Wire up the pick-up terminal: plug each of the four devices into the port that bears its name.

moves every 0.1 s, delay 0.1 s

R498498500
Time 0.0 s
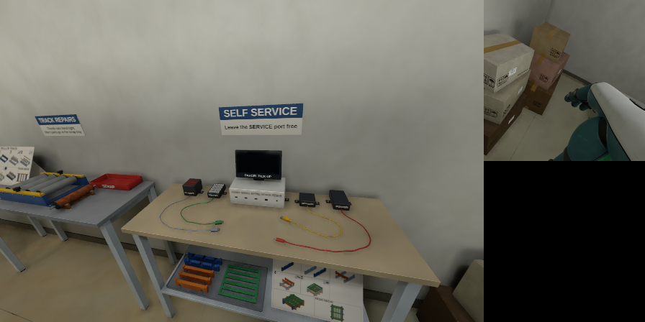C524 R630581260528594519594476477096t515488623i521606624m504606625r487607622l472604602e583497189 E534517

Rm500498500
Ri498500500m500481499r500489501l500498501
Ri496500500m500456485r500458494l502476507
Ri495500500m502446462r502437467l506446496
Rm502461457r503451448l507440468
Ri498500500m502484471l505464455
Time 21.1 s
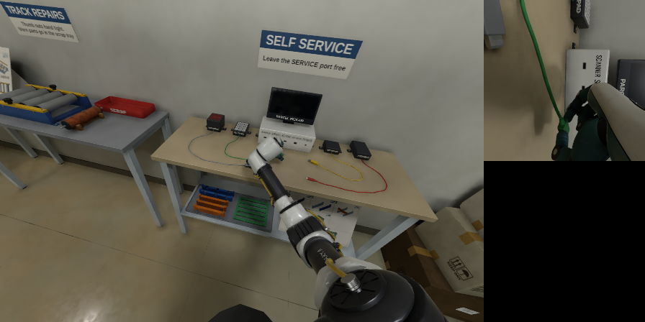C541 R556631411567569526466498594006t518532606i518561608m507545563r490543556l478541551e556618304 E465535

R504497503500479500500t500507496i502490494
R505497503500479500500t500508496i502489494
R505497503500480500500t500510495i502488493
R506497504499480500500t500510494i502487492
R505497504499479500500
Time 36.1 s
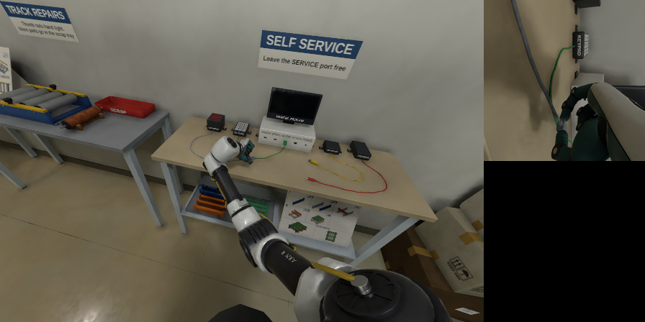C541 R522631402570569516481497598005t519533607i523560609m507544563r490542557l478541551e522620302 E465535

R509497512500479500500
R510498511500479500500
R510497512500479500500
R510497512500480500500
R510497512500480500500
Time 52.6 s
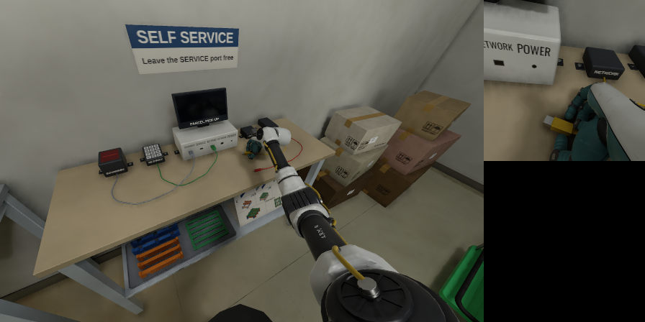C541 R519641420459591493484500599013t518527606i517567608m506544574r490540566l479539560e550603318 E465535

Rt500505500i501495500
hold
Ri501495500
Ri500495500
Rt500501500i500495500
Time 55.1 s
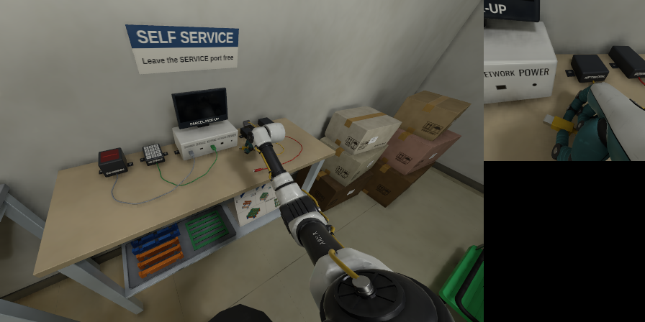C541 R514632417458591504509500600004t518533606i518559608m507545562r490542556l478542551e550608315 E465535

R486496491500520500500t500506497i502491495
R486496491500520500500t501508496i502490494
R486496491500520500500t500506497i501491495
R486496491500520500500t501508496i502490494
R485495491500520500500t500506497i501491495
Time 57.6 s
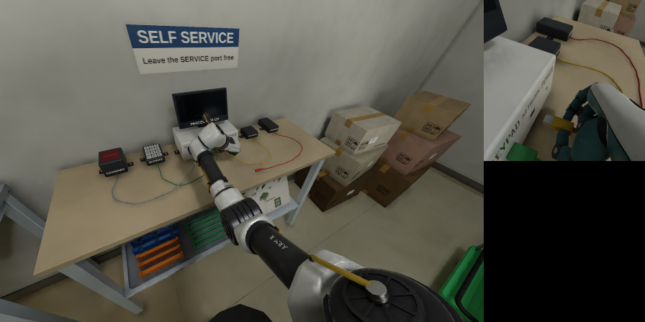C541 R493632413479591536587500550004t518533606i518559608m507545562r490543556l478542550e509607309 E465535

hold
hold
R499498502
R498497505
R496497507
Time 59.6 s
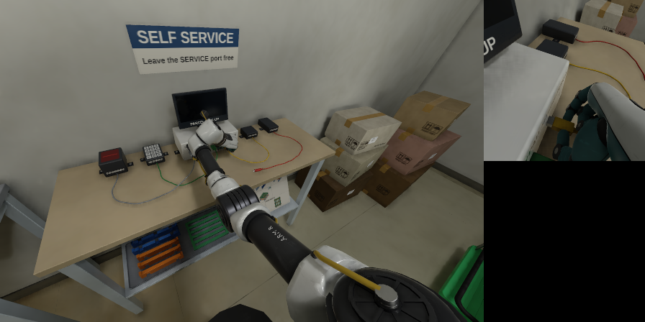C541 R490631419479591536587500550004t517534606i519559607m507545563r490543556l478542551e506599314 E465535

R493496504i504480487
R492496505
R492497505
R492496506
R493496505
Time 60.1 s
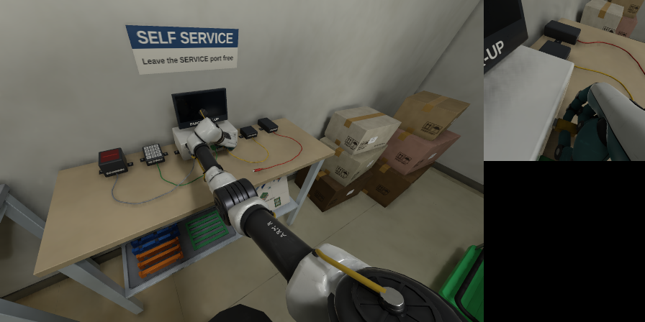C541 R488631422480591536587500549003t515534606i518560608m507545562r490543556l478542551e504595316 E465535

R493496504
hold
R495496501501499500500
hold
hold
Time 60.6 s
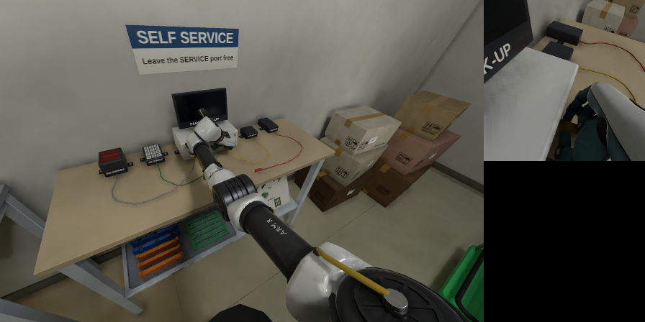C541 R488631423480591536587500550003t515534606i518560608m507545562r490543556l478542551e503592317 E465535

R498498499497500507500t504514493i503484490
R500499500493500513500t502505498i501494497
R501499500493499513500t499499500i499501500
R501499499495499508500t500496501i499504500
R502499496t500495501i499504500
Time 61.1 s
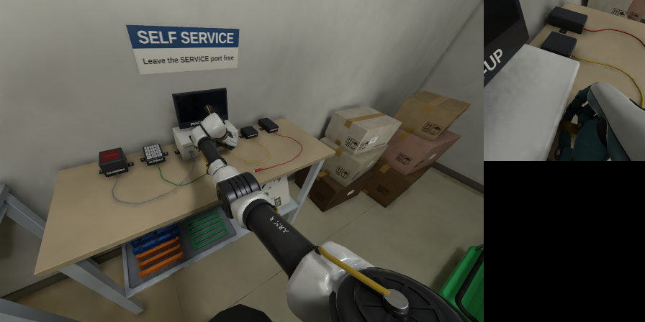C541 R488631423467590530586515549005t514533606i518560608m507545562r490543556l478542551e506591318 E465535

R503498493499500501500
R505499489t500498499
R506500485
R507500484
R506500485t499499500
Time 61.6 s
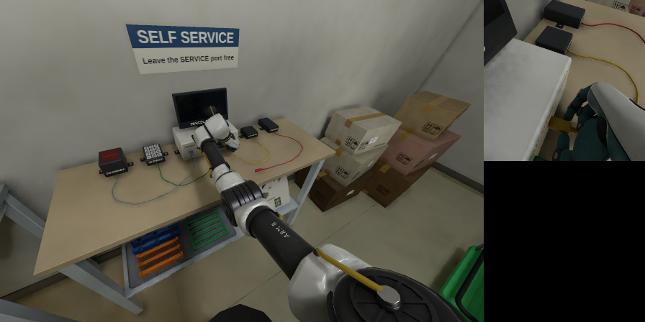C541 R490632419466589529585517549010t515529605i518564608m507545562r490543556l478542551e509597316 E465535

R506500487t500501500i500501500m500499502r500499502l500499501
R504499490t501501501m500499506r500498503l500498503
Rt502500501m500500507r500498507l501498506
R501498497m500500506r500500504l501499505
Rt502500500m500500506r500500502l500500502
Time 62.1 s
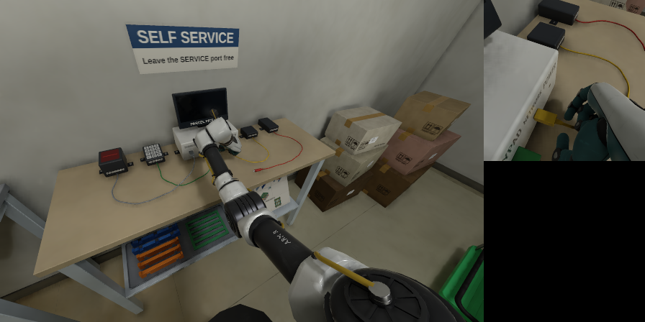C541 R492632414466589529585517549010t516529606i518565608m507544569r490541561l479540556e512604313 E465535

Rt501500500r500500502l500500502
Rl500499502
R500495498r500500502l501499502
R501491497r500500502
R502486495l500500501
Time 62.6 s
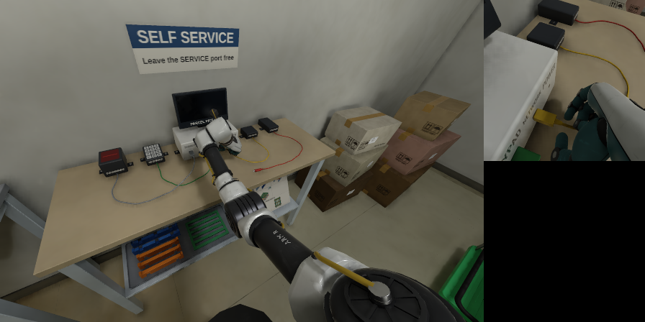C541 R492632414466589529585517549010t517529606i518565608m507544574r490541564l479539559e512604313 E465535

R503482493r500499501
R503480492r500499501
R503482493
R502488495
hold
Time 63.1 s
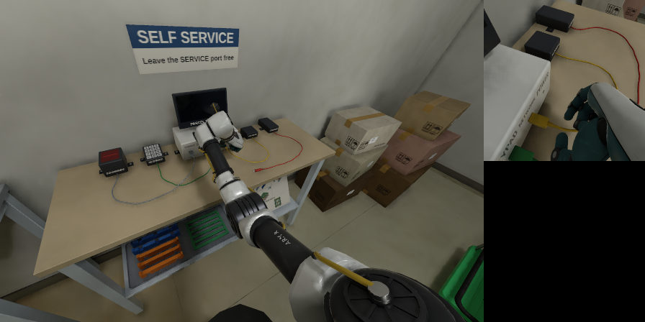C541 R494624412466589529585517549010t517529606i518565608m507544574r490540566l478539560e512605313 E465535

hold
hold
R504498497501496500500t500499500i500501500
R510498495501491500500
R517500493502486499500
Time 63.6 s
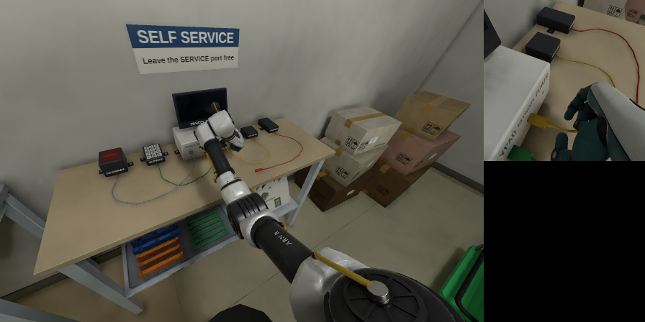C541 R495624411465589528584517552011t517529606i518565608m507544574r490540566l478539560e513605312 E465535

R520500492502482499500m500500501
R522502491503480499500
R523501491503479500500
R523501490503479499500
R523500490502479499500
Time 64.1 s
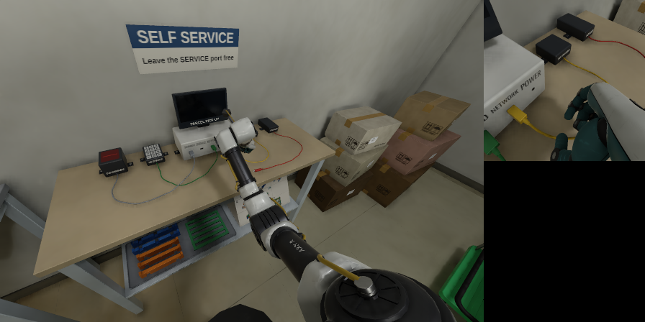C541 R505625407458589520564513576011t517529606i518566608m507544574r490540566l478539560e529614310 E465535

R522501491502479499500
R522501491503479500500
R522501491503479500500
R522500490503479499500
R522500490502479499500
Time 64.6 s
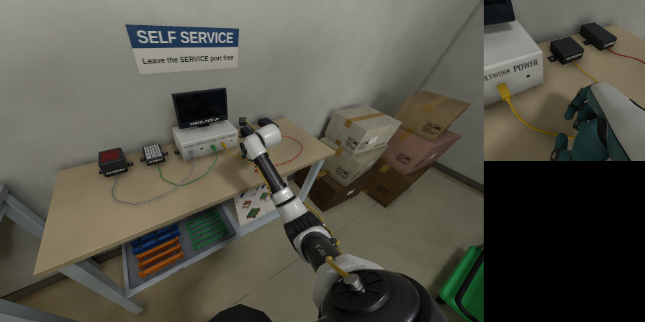C541 R515627403455589508533509594011t517529606i518566608m507544574r490540566l478539560e554616307 E465535

R522500491502480499500
R523500491503479500500
R522501491503479500500
R522501491503479500500
R522501491502480499500
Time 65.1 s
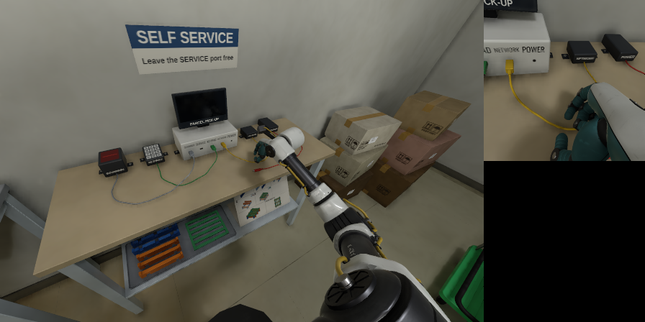C541 R526628398456590496499504600011t517529606i518566608m507544574r490540566l478539560e579606304 E465535

R522500491502480499500
R521500491502480499500
R518500493502483500500
R513499494502487500500
R507499496501493500500
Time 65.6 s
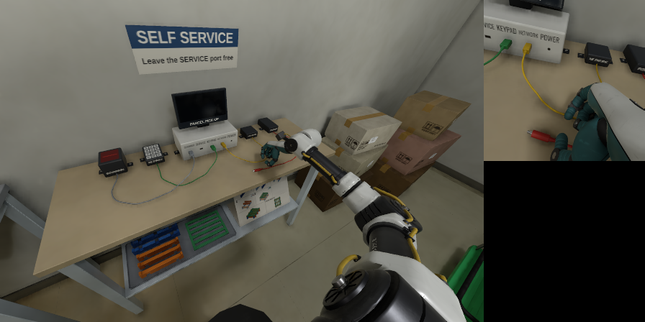C541 R536629395460591485467501594011t517529606i518566608m507544574r490540566l478539560e593592303 E465535

R503498497
hold
hold
hold
R494504496
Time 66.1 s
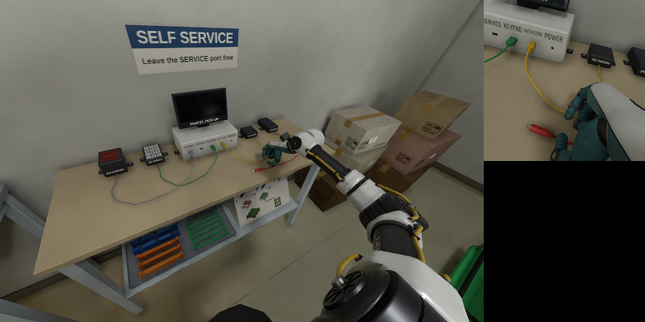C541 R537629394461591484463500593011t517529606i518566608m507544574r490540566l478539560e594589303 E465535

R488510494
R481518492
R479521491
R484520493
R492516495
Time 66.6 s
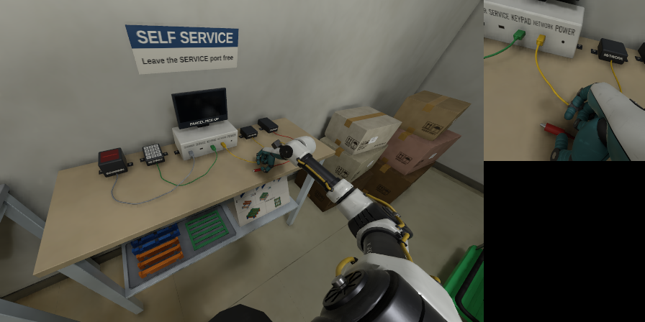C541 R530637392461591484463500593011t517529606i518566608m507544574r490540566l478539560e590597302 E465535

R498511498
R499507498
R500504499
hold
hold
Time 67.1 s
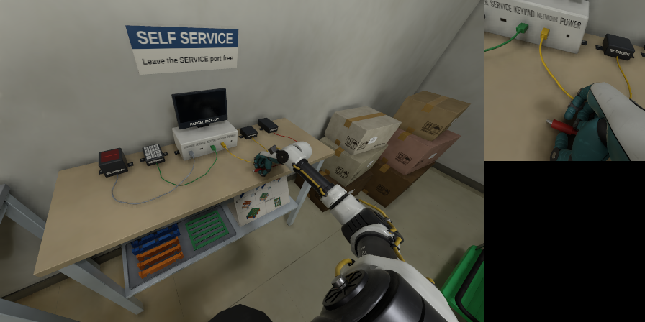C541 R529641392461591485463500593011t518529606i518566608m507544574r490540566l478539560e587602302 E465535

R500501499t500504500i500495500
R500499499
hold
Rt499503501i500496501
Ri500496501
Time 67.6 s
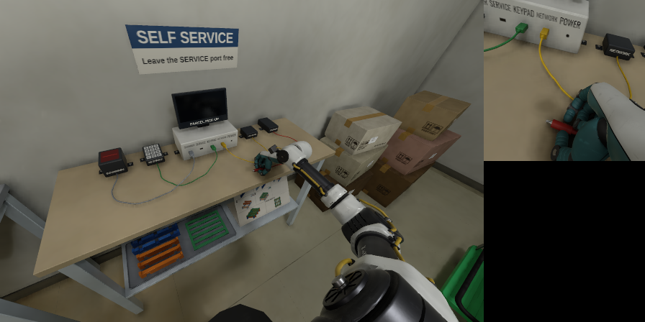C541 R529641391461591485463500593005t518532606i518561607m507544574r490540566l478539560e588601301 E465535

Ri500495500
Rt500503500i501495500
Rt500500499i500498499
Rt500505496i501495496m500500497r500500498l501501498
Rt501509494i502491494r500500497
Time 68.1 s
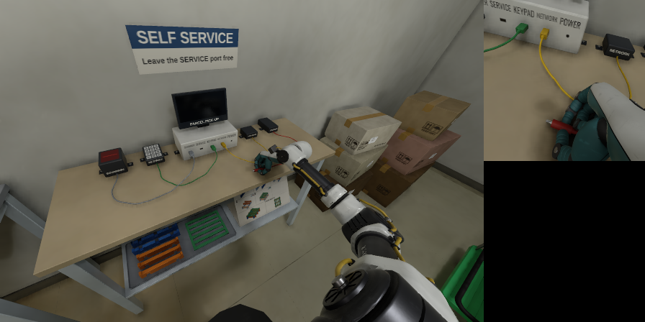C541 R529641391461591485463500593002t518534606i518557608m507544574r490540566l478539560e588601301 E465535

R500499498t501510495i502491495m500500497r500500497l501501497
Rt501507498i501493498m500500497r500500497
Rt500504499i500496499m500500497r500500497l500500498
Ri500495498m500500497r500500497l500500498
Rt501506497i501494497m500500497r500500497l500500498
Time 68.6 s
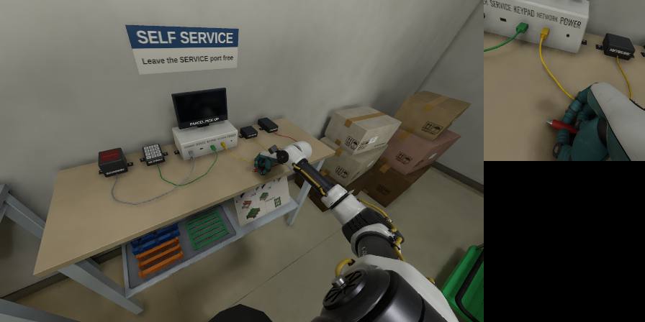C541 R529641391461591484463500593000t518535606i519556607m507544569r490540561l479540556e588601301 E465535

Rt501507497i501493497m500500497l500501498
Rt501508496i502492496m500500497r500501497l500501498
Rt501510495i502491495m500500497l500501498
Ri502490495l500501498
Rt501512495i501489495m500501498r499501499
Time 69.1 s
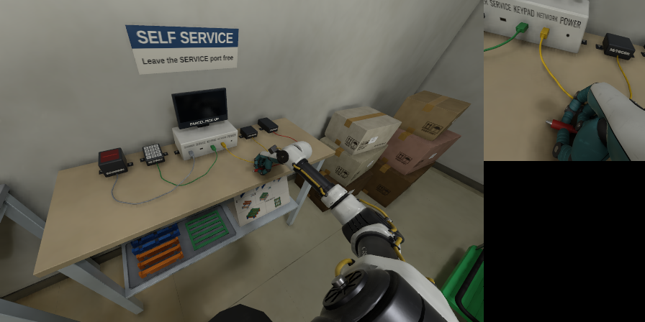C541 R529641391461591484464500593000t518535606i520556607m507544564r490541557l478541552e588601301 E465535

Ri501489494
Rr500501499
hold
hold
R500493499
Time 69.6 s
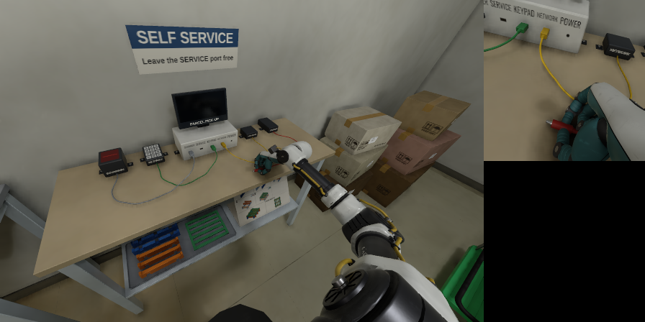C541 R529641391461591484463500593000t518535606i519556608m507545563r490542556l478542551e588601301 E465535

R499487499
R498479501501502500500t502510495i502491495r499501500
R496477502500505500500t501506497i501494497r499501499
R494481505500511500500t501505498i500495498
R491488507500516500500
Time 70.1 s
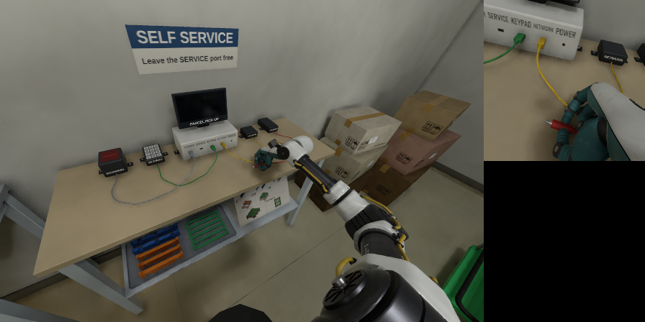C541 R528634392460591486468500595001t518535606i519556608m507545563r490543556l478542551e589599302 E465535

R490494508500519500500t501506497i501494497
R489496508500520500500
R489496509501520500500
R488495510501520500500
R488495510501520500500t501507497i502493496
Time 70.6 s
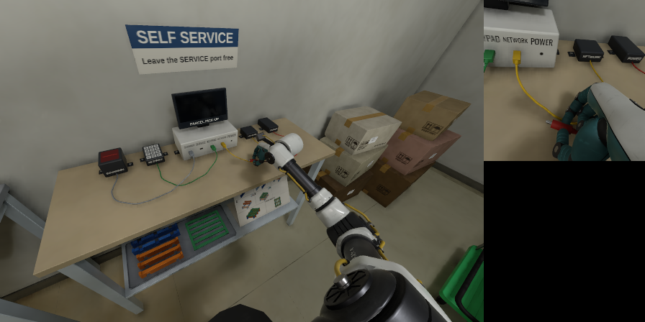C541 R523632397458591500499500600001t518535606i518556608m507545563r489543556l478542551e580608302 E465535

R488496510500520500500t501508496i502492495
R488497509500520499500t501509495i501491494
R489496509500520499500t501511495i501490494
R488496509500520500500t501512494i502489494
R488496510500520500500
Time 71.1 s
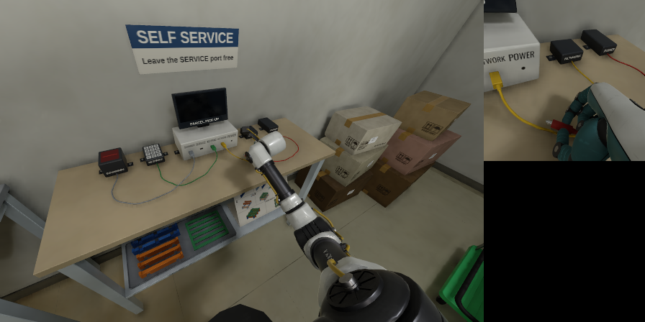C541 R518631403460591514533500594000t518535606i519556608m507545563r489543556l478542551e561617303 E465535

R488496510500520500500
R488496510500520499500
R488496509500519499500
R488496509501519499500t502510495i502490494
R488496510501520500500t502509496i502491495
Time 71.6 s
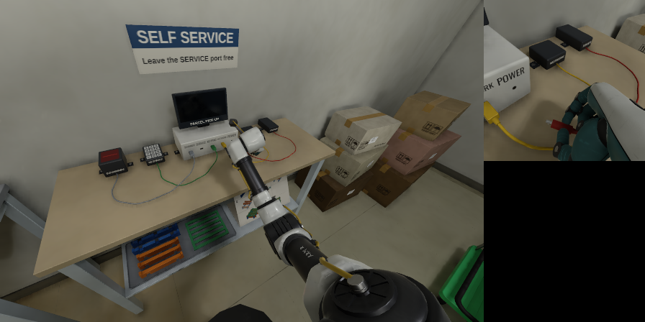C541 R513630409467591526562500579000t518535606i519556608m507545563r489543556l478542551e540619306 E465535

R488496510500520500500t501505497i501495497
R488496510500520500500
R488497509500519499500t501505498
R488500512501514499500
R488502515501509500500
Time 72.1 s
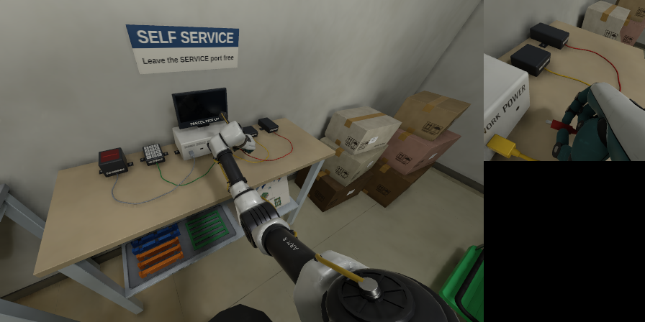C541 R508629415477591535584500554001t518534606i519556608m507545563r489543556l478542551e522612310 E465535

R490504514
R492503511
R495502505
hold
R500498499
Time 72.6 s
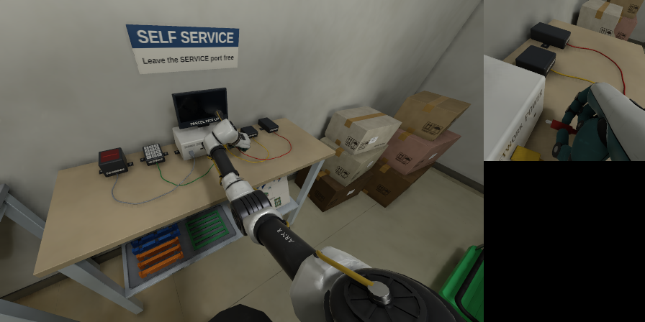C541 R504631421479591537587500550001t518534606i519556608m507545563r489543556l478542551e515604314 E465535

hold
hold
hold
R499497501
R498497504
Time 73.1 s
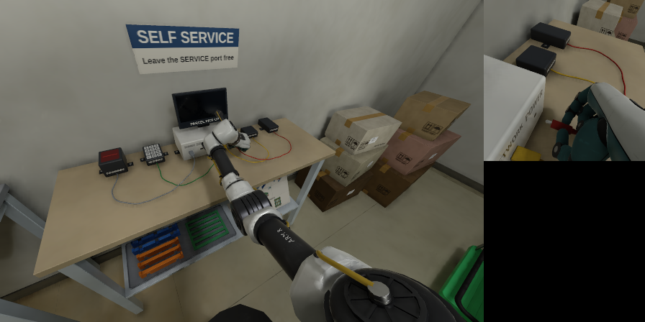C541 R504631421479591537587500550001t518534606i519556608m507545563r489543556l478542551e515604314 E465535

R497497507
R496498507
R496497506
R496498504
R497497503
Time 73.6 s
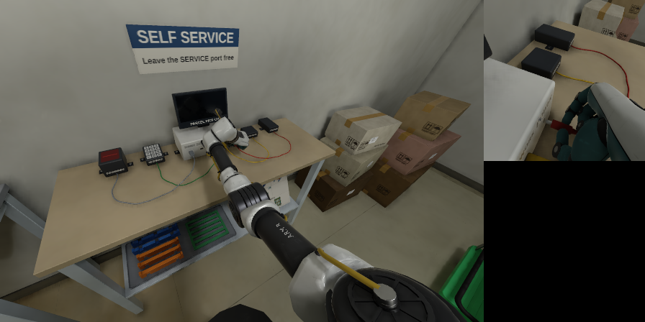C541 R502631425479591537587500550001t518534606i519556608m507545563r489543556l478542551e513599317 E465535

R498498502
hold
Rt501507497i501494497
Rt501508496i501493496
Rt502509496i502492496
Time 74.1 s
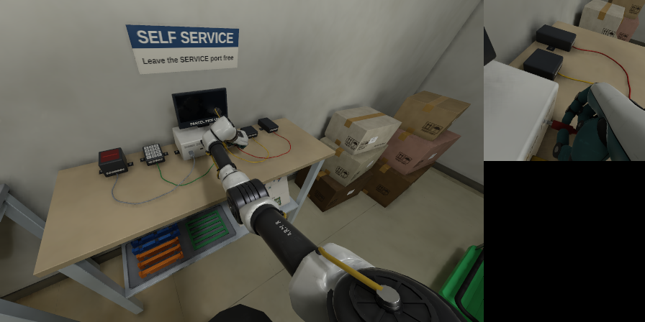C541 R502631426479591537587500550001t518535606i519556608m507545563r489543556l478542551e512597318 E465535

Rt502510495i502491495
Rt503516492i503486491r500500501
R497497500t503519489i503482488
R496497501
R495497502t504520488i504481487
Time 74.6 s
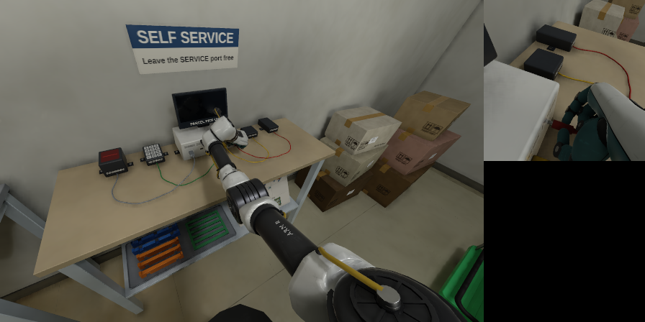C541 R501631426479591537587500550000t517535606i519556608m507545563r490543556l478542551e512597318 E465535

R494496502r500500499
R493496503
R493496505
R492496506
R492496505
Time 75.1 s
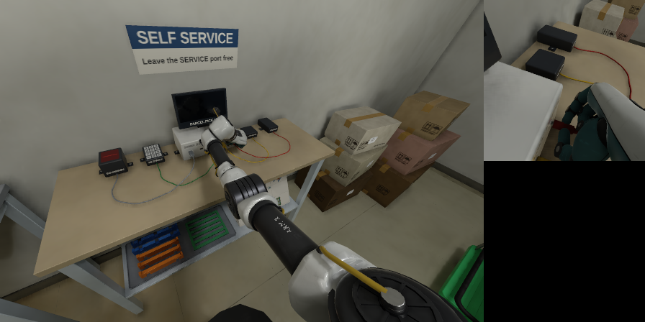C541 R500631428479591537587500550000t517536606i519556608m507545563r490543556l478542551e510593320 E465535

R494497504
R494496504t504519489
hold
R494497503
hold
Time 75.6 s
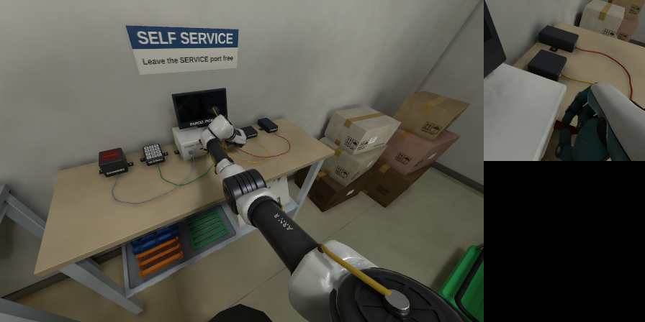C541 R499631429479591537587500549000t515536606i518556608m507545563r490543556l478542551e509590321 E465535

hold
R497498501496499507500t503510495i502489494
R500499500493499513500t501500500i500499500
R501499500493499512500t500498500i500502500
R501499499495499508500t500496500i499504500
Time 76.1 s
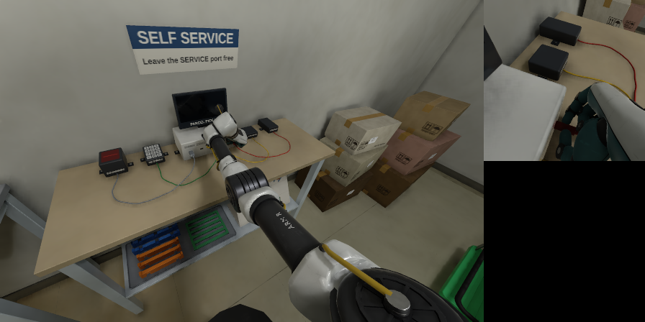C541 R500631429470590532586512549001t514535606i518557608m507545563r490543556l478542551e511590322 E465535

R501494496t501494502i499507500m500499503r500499502l500499501
R504488492t502494502i499507499m500499507r500497503l500500503
R508483484t503499500i500503499m500498507r500498506l500499504
R511482477m499500506r500499504l501497504
R511485476t501502499i500499500m499500505r500500503l501498505
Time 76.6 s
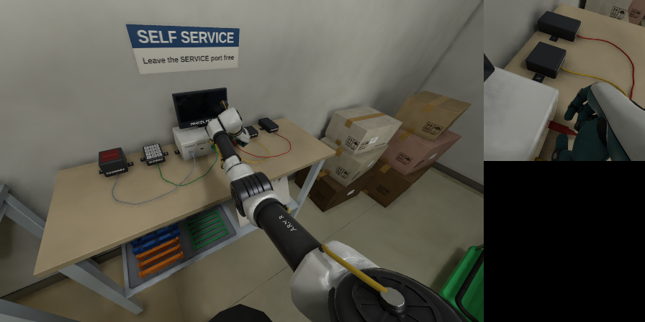C541 R502627425465589529585517549010t517529607i518564607m507543570r490540561l478541555e515593321 E465535

R509488479r500500502
R506493486m500500502r500500502
Ri500499500r500500502l500500502
Rr500500502
Rr500500502
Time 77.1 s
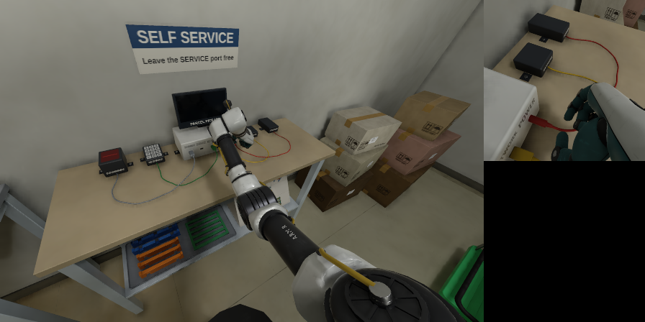C541 R505624418465589529585517549008t517531606i518564608m506543574r490540564l478539559e519602317 E465535

hold
R500496496t499489502i498511500
R500491492t498487502i498514500
R500485486t499488501
R499479480t499494499
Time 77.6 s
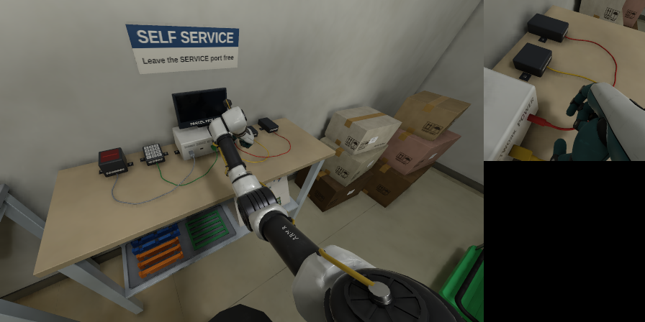C541 R505622416465589529585517549024t516520608i516575608m506543574r490540566l478539560e520603316 E465535

R499475476
R499473474t500499499
R499474476
R499480480
R499486487
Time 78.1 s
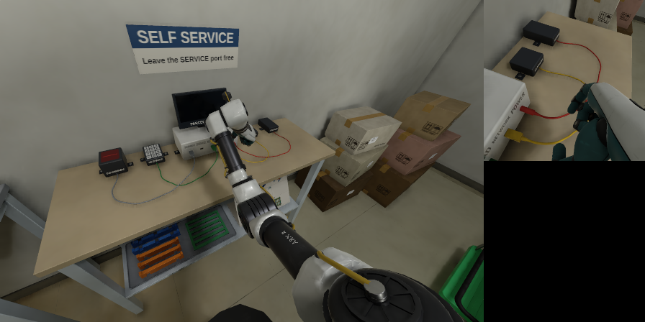C541 R505611406465589529585517549030t516516607i516578608m506543574r490540566l478539560e520607314 E465535

R500492493
hold
hold
hold
hold
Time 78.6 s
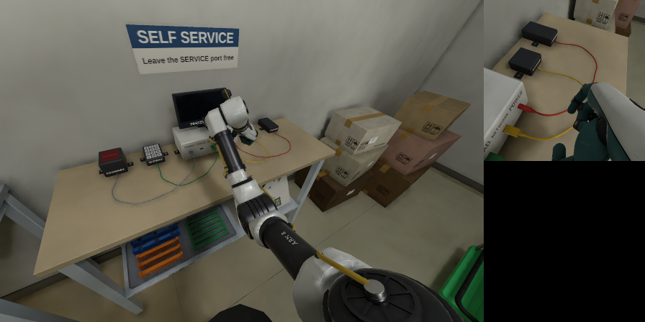C541 R505609404465589529585517549030t516516607i516578608m506543574r490540566l478539560e520607314 E465535

hold
hold
hold
hold
hold
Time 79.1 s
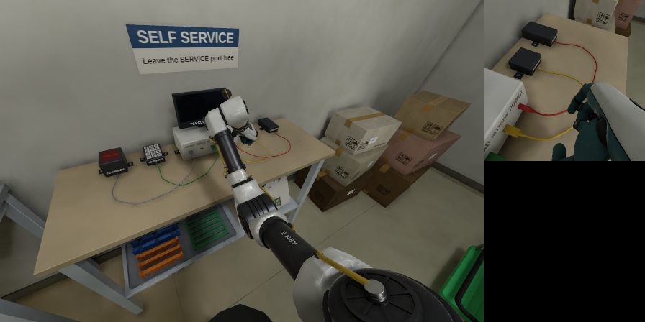C541 R505609404465589529585517549030t516516607i516578608m506543574r490540566l478539560e520607314 E465535

hold
hold
hold
hold
hold
